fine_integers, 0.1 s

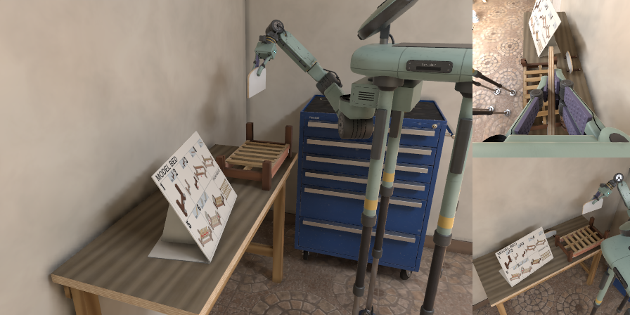R 683 -30 429, -4 72 -69, 99 10 5, 8. Base. Camera -152 1391 660, 52 -77 -36, -83 -55 -2
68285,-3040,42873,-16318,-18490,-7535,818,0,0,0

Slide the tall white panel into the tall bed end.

67462,-7458,44573,-17219,-17840,-8184,0,-2,18,1
